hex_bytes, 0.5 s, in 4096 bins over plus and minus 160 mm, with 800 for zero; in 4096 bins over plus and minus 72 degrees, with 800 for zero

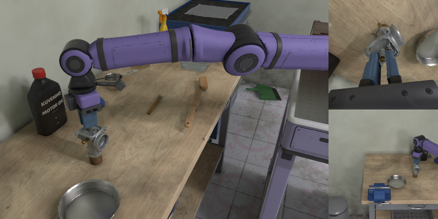R -215 469 662, 0 100 -1, 56 0 -83, 14. Camera 622, 0 55 84, 100 1 0

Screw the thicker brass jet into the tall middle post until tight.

8038038017FA80D284D95
